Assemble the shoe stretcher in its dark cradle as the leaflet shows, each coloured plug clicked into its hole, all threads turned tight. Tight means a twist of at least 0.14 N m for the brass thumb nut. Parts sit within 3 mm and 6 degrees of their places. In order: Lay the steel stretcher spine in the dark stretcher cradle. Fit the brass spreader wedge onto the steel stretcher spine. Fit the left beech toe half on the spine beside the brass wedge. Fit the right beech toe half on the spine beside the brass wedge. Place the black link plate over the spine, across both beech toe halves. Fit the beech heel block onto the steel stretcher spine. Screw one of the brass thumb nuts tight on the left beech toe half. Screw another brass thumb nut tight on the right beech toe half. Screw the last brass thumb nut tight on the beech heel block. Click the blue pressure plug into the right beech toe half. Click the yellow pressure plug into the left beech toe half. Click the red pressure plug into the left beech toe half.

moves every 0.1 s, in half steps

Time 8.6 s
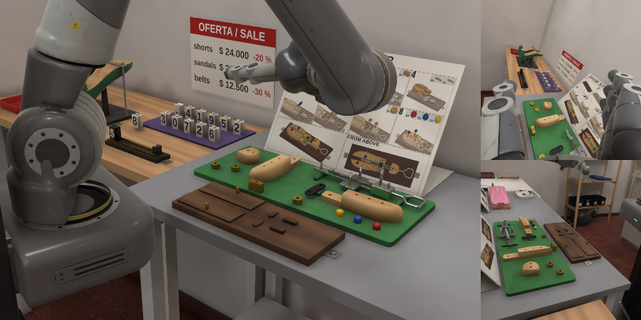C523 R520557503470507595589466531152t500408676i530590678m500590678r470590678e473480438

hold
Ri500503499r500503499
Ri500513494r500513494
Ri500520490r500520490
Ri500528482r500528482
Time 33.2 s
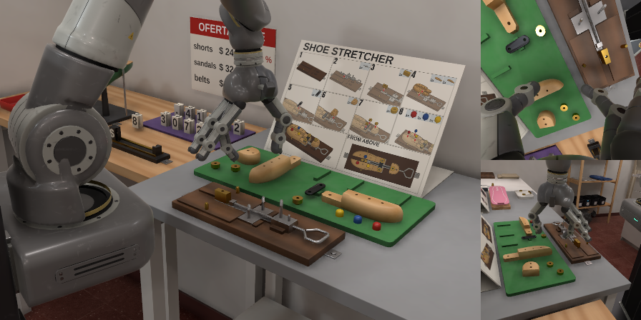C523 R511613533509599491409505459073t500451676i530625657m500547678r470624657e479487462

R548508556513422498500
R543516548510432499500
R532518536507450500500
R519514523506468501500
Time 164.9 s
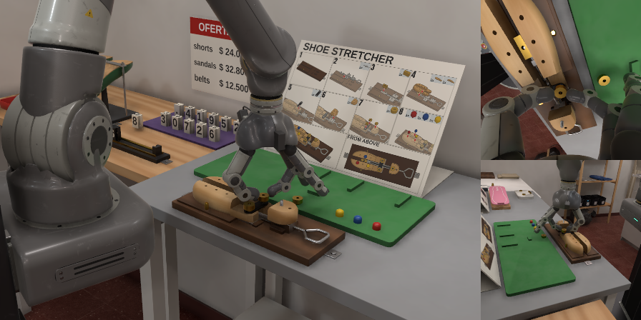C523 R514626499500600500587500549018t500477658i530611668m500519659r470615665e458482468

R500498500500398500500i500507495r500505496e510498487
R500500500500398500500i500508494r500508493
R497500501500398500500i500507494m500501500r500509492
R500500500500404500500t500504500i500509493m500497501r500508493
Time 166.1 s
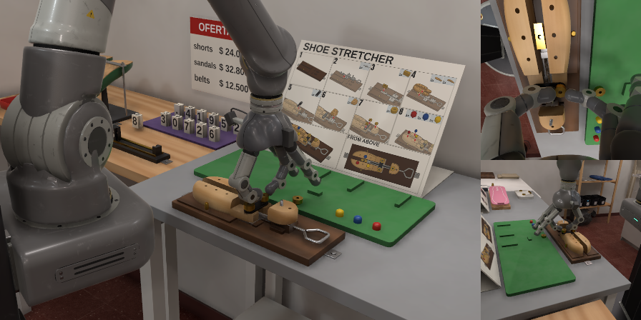C523 R514626499500600500580500560014t500480657i530618663m500517659r470618663e458482468

R501502498500602500500i500493505r500494504
R501502498500602500500i500494504r500494504
R501502498500604500500i500495503r500495504
R501502498500596500500r500495503
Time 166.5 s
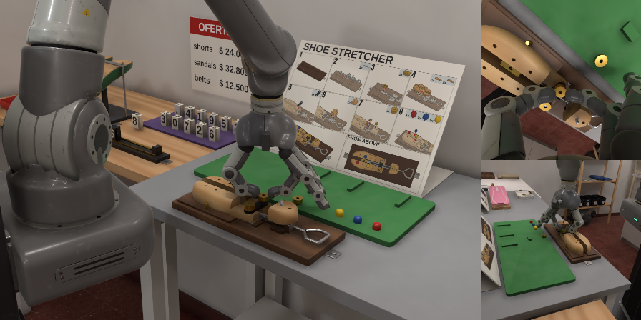C523 R514626498500600500599500485014t500480657i530610668m500517659r470612667e454483472

R501502498500558500500
R501502498500520500500r500499500
Rr500499500
hold
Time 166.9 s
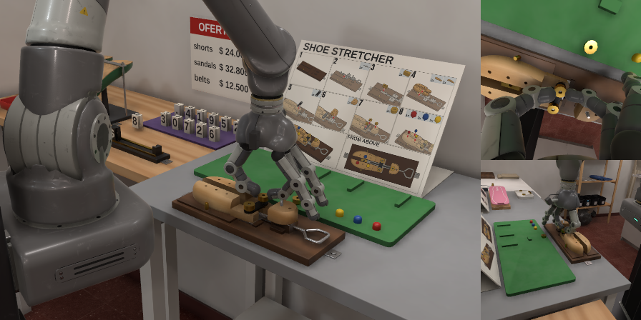C523 R514626498500600500591501459014t500480657i530608669m500517659r470608669e453483473

Rt500502499
R501502498498496499500t500501500m500499500r500501500
R501502498498488499500t500499500m500501500
R503502499500454500500t500498500m500502500e505500496
R503502499500418500500
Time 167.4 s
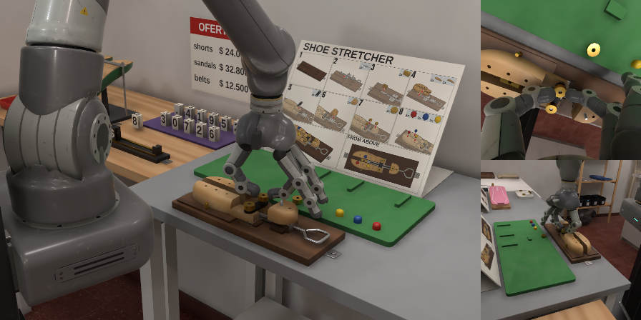C523 R514626498500600500596500473015t500479657i530608669m500517659r470609669e453483473

R500502500500400500500
R500500500500396500500
R500500500500396500500
R500500500500396500500
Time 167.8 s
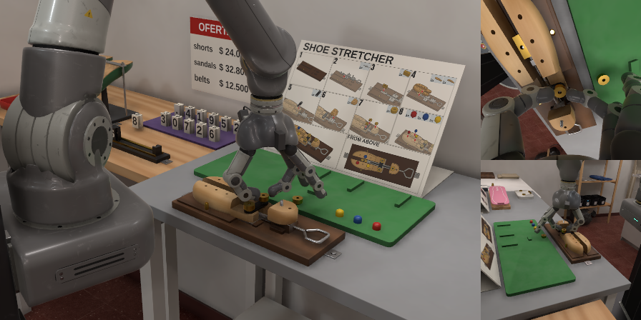C523 R514626499500600500587500549018t500478657i530608669m500519659r470609669e457482468

R500500500500396500500
R500500500500396500500
R500500500499398502500
R499500502499406502500t500505501i500517488m500497501r500516488
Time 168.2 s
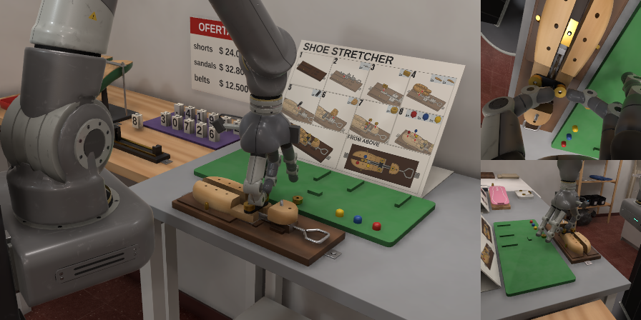C523 R514626499500600500526500597018t500478657i530608669m500519659r470609669e461481464

R499500502500444500500
R500500500500490500500t500501500m500496501
R502500501500542500500t500501499i500504497m500499499r500503497
R502502501500584500500t500503498i500497502m500496497r500498502e488502519
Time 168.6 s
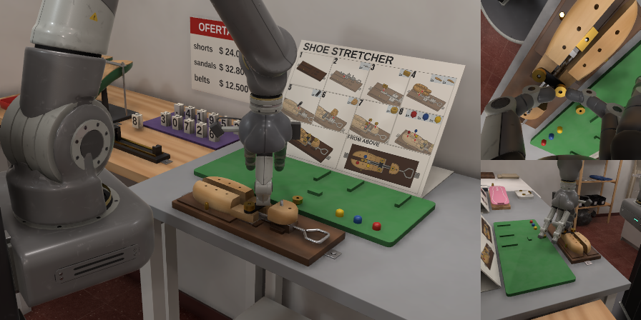C523 R514626499500600500514500599015t500479658i530624657m500517660r470624658e461481463

R500502500500600500500i500495505r500495504
R500502500500604500500t500504498i500494505m500496498r500493506
R500502500500604500500t500504499i500497502
R500502500500604500500i500497502m500497499r500493505
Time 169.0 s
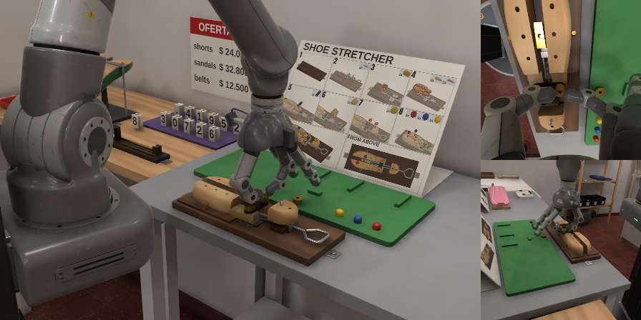C523 R514626498500600500580501560014t500479658i530617663m500517659r470618663e458482467

R500502500500604500500i500496503r500496503
R500502500500604500500i500494504r500497502e479506527
R500502500498604499500r500496503
R500502500498596499500t500503499i500498502r500497502
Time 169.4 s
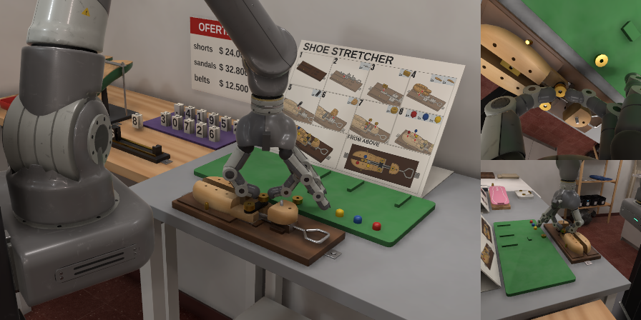C523 R514626498499600500599501485014t500480658i530612667m500517659r470613666e454483472

R503502499501558498500t500501500i500502499m500499500r500499500
R503502499501510498500t500499500i500503498m500501500r500502498
R502502501500458500500t500497500m500502500r500503498
R502502501500418500500
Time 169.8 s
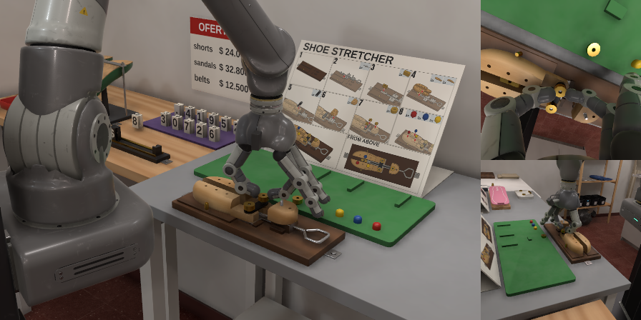C523 R514626498500600500596500473015t500479658i530611668m500518659r470613666e454483473

R502502501500400500500t500498500i500502499
R500500500500396500500i500502499
R500500500500396500500i500502498
R500500500500396500500i500504496
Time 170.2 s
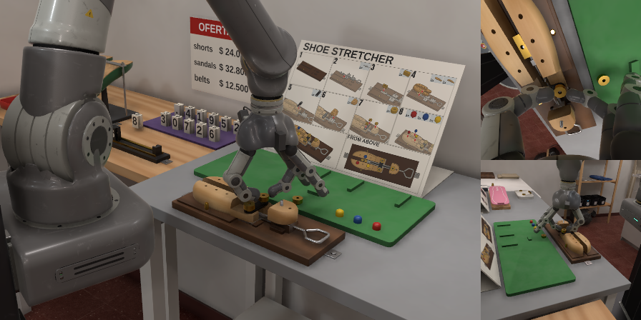C523 R514626499500600500587500549019t500477658i530611668m500519659r470614666e458482468

R499500502500398500500i500510492m500501500r500505496
R500500500500398500500i500513490
R500500500500398500500i500511491e509498489
R498500499500404500500t500504501i500509492m500497501r500508494
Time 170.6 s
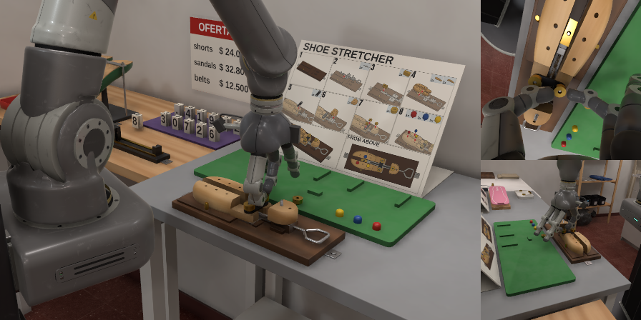C523 R514626499500600500526500597019t500477657i530620662m500520659r470618662e461481464

R497500501500442500500t500505501m500496501
R500500500500490500500t500502500
R502500501500544500500i500501499m500499499
R502502501500584500500t500502498i500496503m500496497r500497503
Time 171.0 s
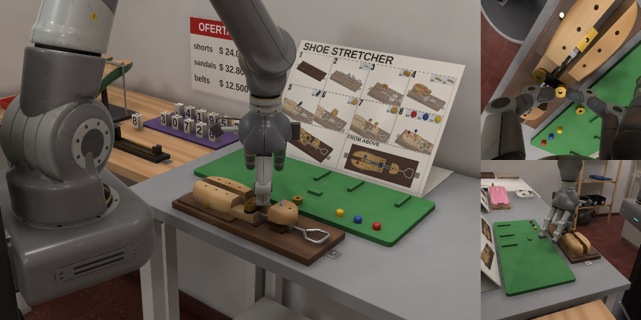C523 R514626499500600500515500599016t500479658i530624657m500518661r470624657e461481464

R502502501500600500500i500493506r500493506
R501502498500604500500t500504498i500492506m500496498
R501502498500604500500i500493506m500497499r500494505
R501500498500602500500i500492506r500495504e482506522
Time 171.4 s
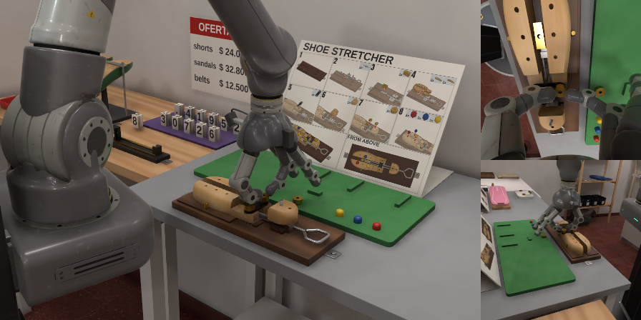C523 R514626499500600500580500560014t500479658i530616663m500517659r470618663e459482467

R501500498500602500500t500503499i500493505r500495504
R501502498500602500500r500497502
R501502498500604500500i500496502
R501502498500596500500t500502499i500498501
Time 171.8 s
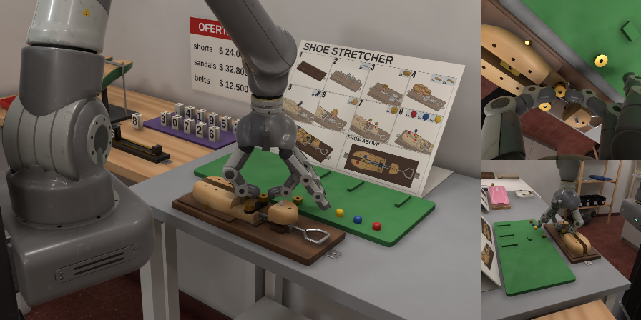C523 R514626498500600500599500485014t500480658i530610668m500517659r470613666e454483472

R501502498500556500500t500501500i500501500m500499500
R502502501498510499500t500499500i500503499m500501500
R502502501498458499500t500498500i500502499m500502500r500501500
R502502501500416500500
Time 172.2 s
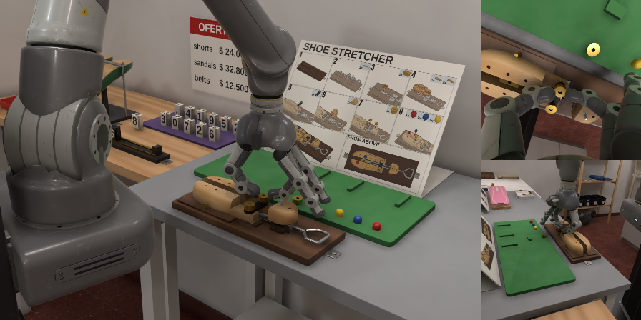C523 R514626498500600500596500473015t500479658i530611668m500517659r470614666e454483473

R500502500500398500500m500502500
R500500500500396500500t500499500
R500500500500396500500e514496485
R500500500502396501500i500502498r500502499
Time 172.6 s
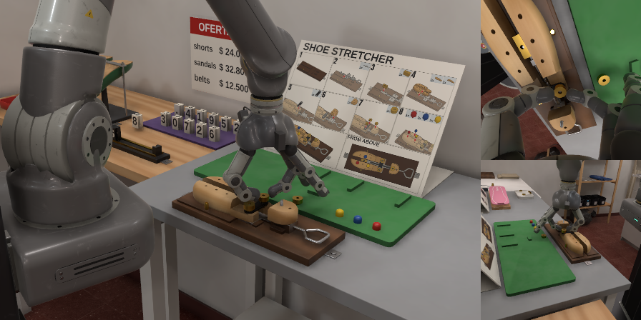C523 R514626499500600500587500549018t500477658i530611668m500519659r470614666e458482468

R499500502502396501500i500507495r500505496
R500500500500398500500
R500500500500398500500i500505497
R498500499500404500500i500503498m500501501r500503497
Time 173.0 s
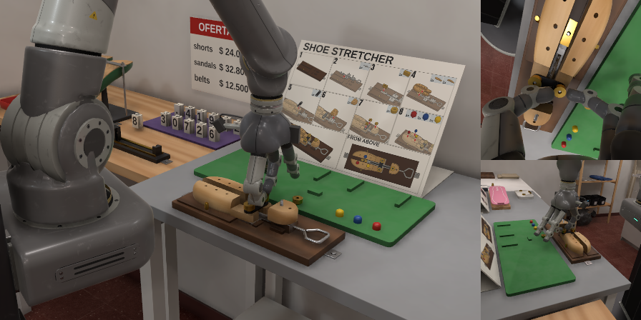C523 R514626499500600500526500597019t500477657i530618663m500519659r470617664e461481464

R498500499500440500500i500504497r500505496
Ri500504496
Ri500504496
Ri500504496r500505496
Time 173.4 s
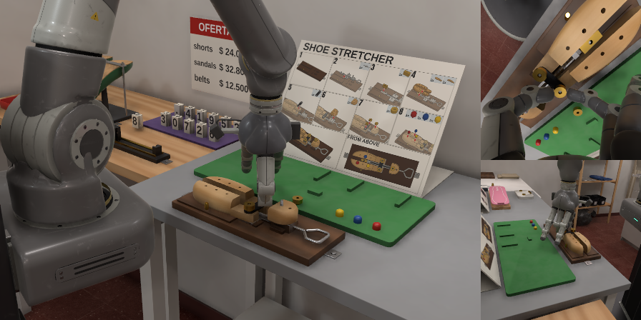C523 R514626499500600500499500600019t500477657i530620662m500520660r470620661e462481463

Rt500504500m500496500r500504496
R500500500500502500500t500505500m500495500
R500500500500510500500
R500500500500544500500t500501500m500498499r500501499
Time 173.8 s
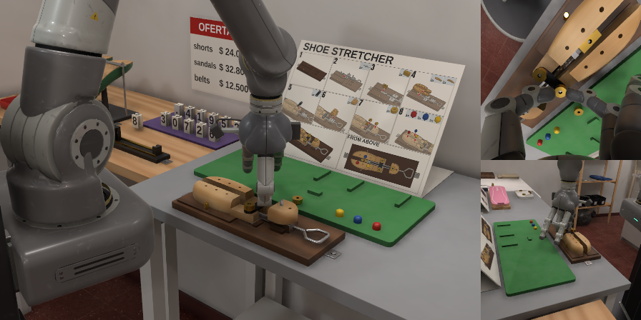C523 R514626499500600500503500600016t500479658i530620661m500518661r470624657e462481463

R502502501500582500500t500502498i500502498m500496497r500496504
R502502501500598500500i500499501r500493506e485504521
R500502500500602500500t500503498i500498502m500495498
R500500500500604500500t500503499i500498502m500496499r500494505
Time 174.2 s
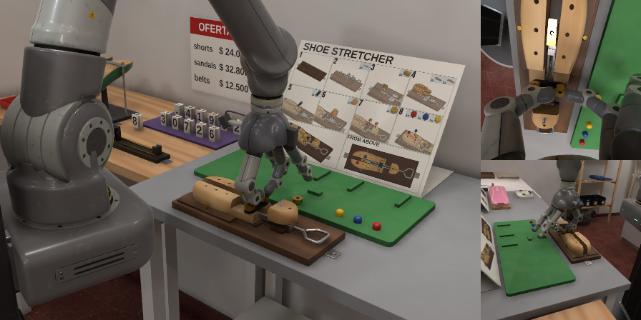C523 R514626499500600500566500575014t500479657i530618663m500517659r470618662e459482467

R500502500500604500500r500494505
R500502500500604500500i500498502r500494504
R501502498500602500500r500498501
R501502498500602500500
